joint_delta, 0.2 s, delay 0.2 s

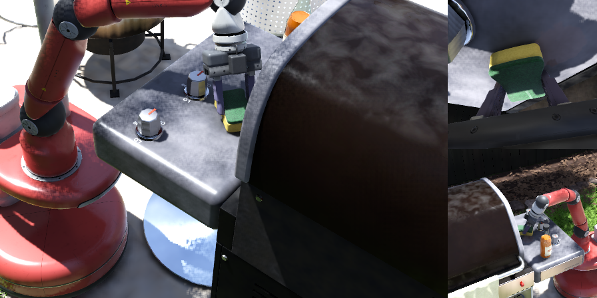R joints -10 17 13 59 -26 89 55, 585 94 895, 37 -26 -89, 59 81 0, 54. Torso joints 183. Camera 1065 -716 1734, -36 59 -72, 81 58 7

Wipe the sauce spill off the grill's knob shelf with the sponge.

R507506496442502543467499
